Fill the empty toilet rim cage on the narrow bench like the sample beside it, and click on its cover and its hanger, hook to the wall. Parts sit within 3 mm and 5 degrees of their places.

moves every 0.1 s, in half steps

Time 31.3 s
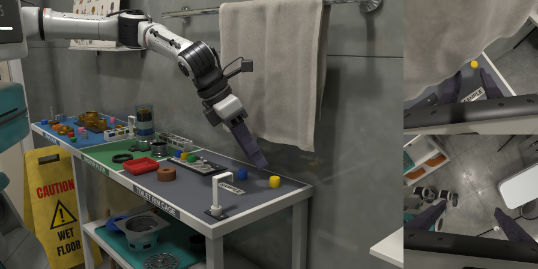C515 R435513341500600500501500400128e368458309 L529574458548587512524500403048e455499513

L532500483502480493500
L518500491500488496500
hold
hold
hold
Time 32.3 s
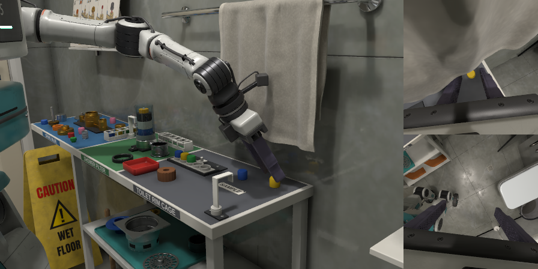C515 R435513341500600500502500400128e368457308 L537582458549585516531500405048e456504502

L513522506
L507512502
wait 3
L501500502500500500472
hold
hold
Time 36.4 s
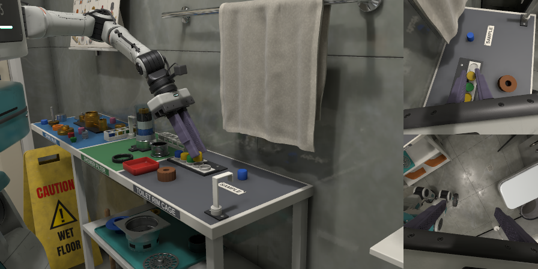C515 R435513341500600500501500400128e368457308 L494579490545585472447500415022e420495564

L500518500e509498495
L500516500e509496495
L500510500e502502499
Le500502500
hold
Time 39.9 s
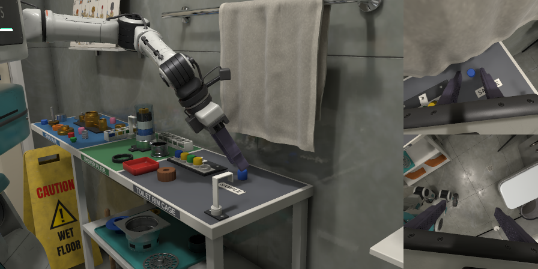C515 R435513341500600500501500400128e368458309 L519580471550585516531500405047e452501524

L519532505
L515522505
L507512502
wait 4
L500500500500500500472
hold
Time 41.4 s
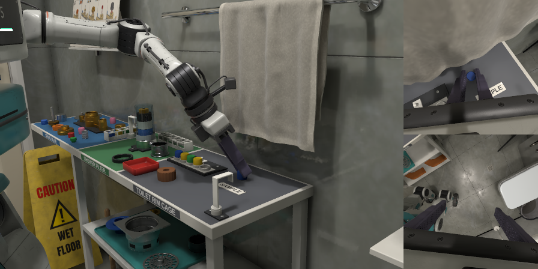C515 R435513341500600500501500400128e368458309 L521584471550585516531500405022e452504523

L480464493
L469450493500504500500e498466516
L463446499501510502500
L468466510501520502500
L475490518500528500500
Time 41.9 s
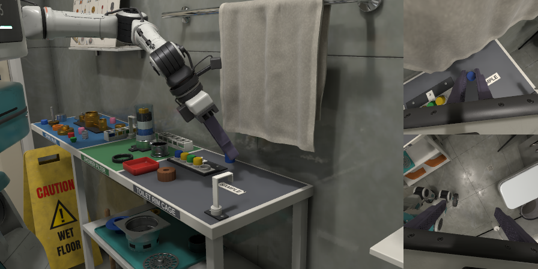C515 R435513340500600500501500400128e368458308 L513572471551585512522500403022e450497530

L480500521500534500500
L480502521501534502500
L481502522500534500500
L478500521500534500500
L478500521500534500500
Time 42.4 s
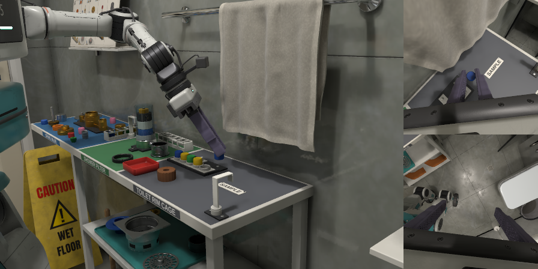C515 R435513341500600500501500400128e368458308 L507573477552585495490500401022e440496545

L478502521500534500500e462484547
L478502521500534500500e460486546
L478502521501532502500e462492540
L478506521499532503500e462492536
L480506521500530500500
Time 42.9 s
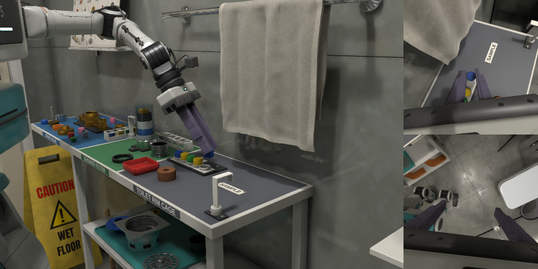C515 R435513341500600500501500400128e368458309 L501573482547585478459500409022e430493557

L485504517500522500500
L490504508500516500500
L497502503
L499500503
hold
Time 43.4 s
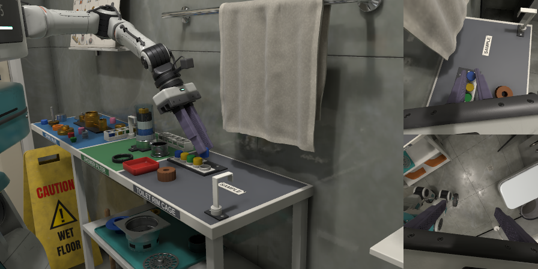C515 R435513341500600500501500400128e368458309 L499574485545585472447500415022e425493560

hold
L500516500
L500532500
L501532497
L499524498
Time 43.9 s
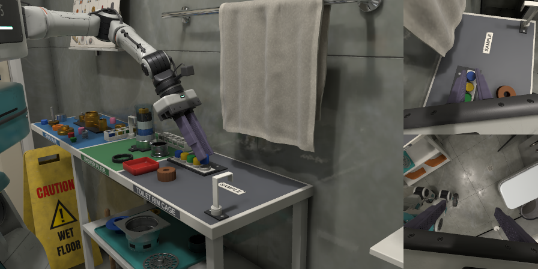C515 R435513341500600500501500400128e368458309 L499579485545585472447500415022e426495559

L500520500
L500516500
L500510500
hold
hold
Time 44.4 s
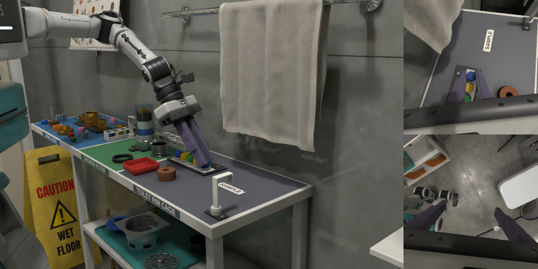C515 R435513341500600500501500400128e368458309 L499582485545585472447500415022e427497559

L498502501501500502512
hold
hold
hold
L502486499
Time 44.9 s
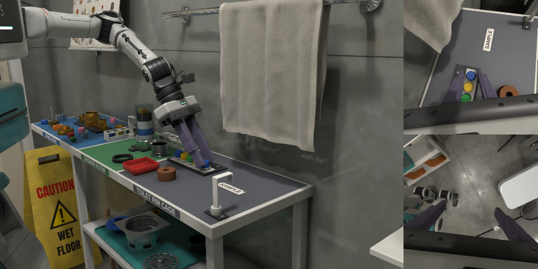C515 R435513341500600500501500400128e368458309 L499582485544586473448500415034e427496559

L502464499
L498450507501496502540
L496448519504486505500
L492456529505478509500e493470505
L488466537506472510500
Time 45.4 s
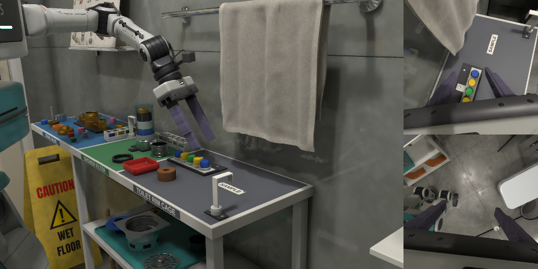C515 R435513341500600500501500400128e368457308 L497570490543588480458500409074e425491560

L487476544505468513500
L484482547505466513500
L480482555504466511500
L473484564502466512500
L470490572502466510500
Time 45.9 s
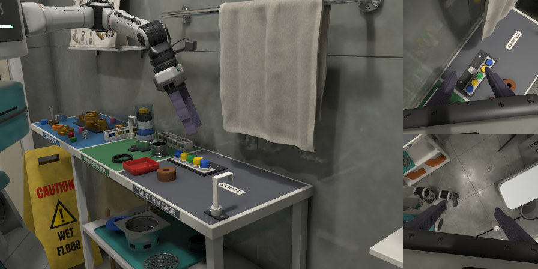C515 R435513341500600500502500400128e368457308 L491565505536593496490500401074e420487563

L468500579502466510500
L469510581500466511500
L470516578499466509500
L473522575499466509500
L475524574499466509500
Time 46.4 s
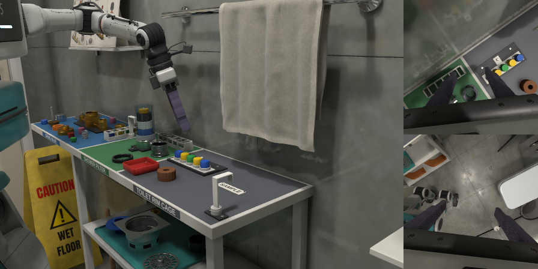C515 R435513341500600500501500400128e368457308 L483569526528596506523499403074e409489569

L475524570499466509500
L472522567499466509500
L472520562497466510500
L472516556497466508500
L474510544497472508500
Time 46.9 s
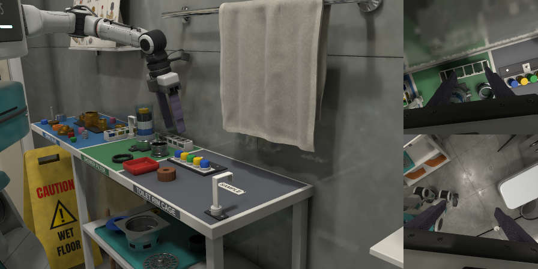C515 R435513341500600500501500400128e368457308 L475574543517598510553500415074e400491572

L479506529498480505500
L489502515499488503500
hold
L498500501
L500500500
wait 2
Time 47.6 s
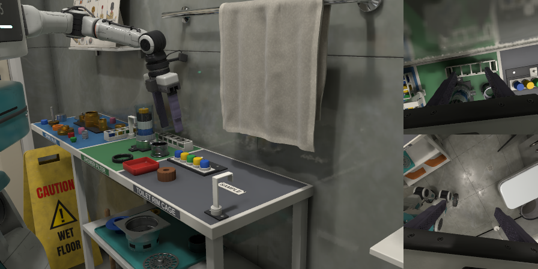C515 R435513341500600500501500400128e368457308 L472574546514598510559500419074e398492573

hold
L501500497
hold
hold
hold
L503518503
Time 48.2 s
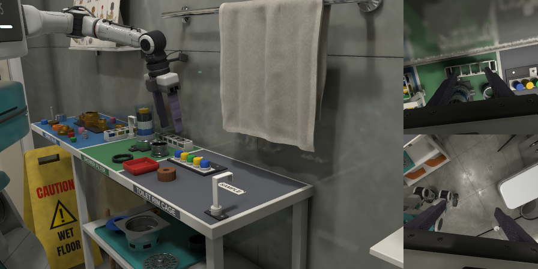C515 R435513341500600500501500400128e368457308 L473575546515598510559500419074e398492573

Re501500502 L506534504e514498497
L506538504
L506528504
L501518502
hold
